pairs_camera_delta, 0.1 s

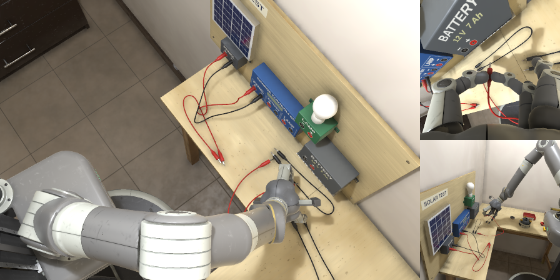R 224 129 1278, 36 -21 91, 10 98 19, 3, tips 0 -15 158, 30 95 176, 0 12 161, -30 95 177. Base. Camera 1388, 0 -30 -95

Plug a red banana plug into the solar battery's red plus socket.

position x=+0 y=+0 z=-1 rotation rx=+7.5 ry=+1.6 rz=-4.7 grip=-3 thumb thumb_x=+0 thumb_y=+20 thumb_z=-14 index index_x=+0 index_y=+0 index_z=+0 middle middle_x=+0 middle_y=-33 middle_z=-27 ring ring_x=+0 ring_y=+0 ring_z=+0 | base forward=+0 left=+0 turn_left=+0.0
